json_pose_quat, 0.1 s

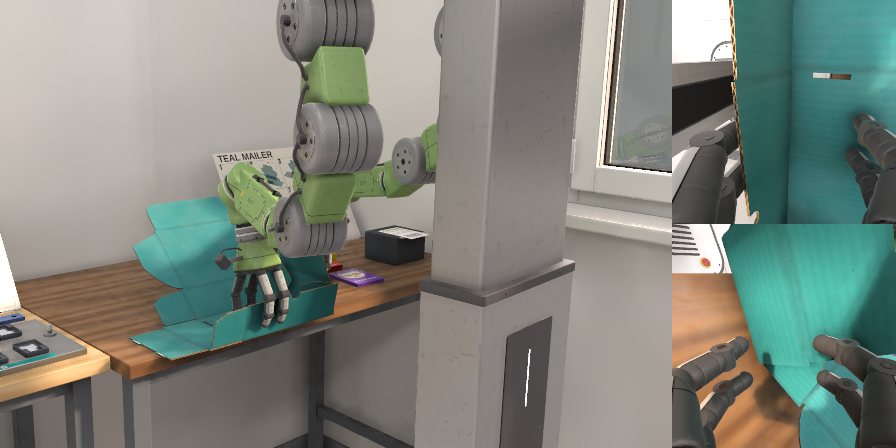R 466 -137 870, -11 76 -64, 26 64 72, 55, tips 18 -38 146, 18 33 146, -18 39 146, -18 -38 146. L 339 67 833, -26 -1 -97, 96 -7 -25, 67, tips 19 69 146, 18 -14 147, -18 -14 149, -18 68 146. Base. Camera -719 1044 1324, 66 -72 -21, -74 -67 2
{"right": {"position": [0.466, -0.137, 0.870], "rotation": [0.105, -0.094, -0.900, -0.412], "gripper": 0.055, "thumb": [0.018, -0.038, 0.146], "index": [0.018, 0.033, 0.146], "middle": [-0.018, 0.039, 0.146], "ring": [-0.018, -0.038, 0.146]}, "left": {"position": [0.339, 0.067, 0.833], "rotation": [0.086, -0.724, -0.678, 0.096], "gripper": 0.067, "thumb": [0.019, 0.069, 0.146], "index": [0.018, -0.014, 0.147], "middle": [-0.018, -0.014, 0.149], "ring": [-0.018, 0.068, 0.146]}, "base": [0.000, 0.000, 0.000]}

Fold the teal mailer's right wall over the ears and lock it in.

{"right": {"position": [0.464, -0.133, 0.870], "rotation": [0.098, -0.124, -0.901, -0.404], "gripper": 0.065, "index": [0.018, 0.044, 0.148], "middle": [-0.018, 0.035, 0.146]}, "left": {"position": [0.337, 0.067, 0.822], "rotation": [0.106, -0.722, -0.674, 0.116], "gripper": 0.052, "thumb": [0.018, 0.065, 0.147], "index": [0.018, 0.000, 0.141], "middle": [-0.018, -0.005, 0.145], "ring": [-0.018, 0.071, 0.146]}}
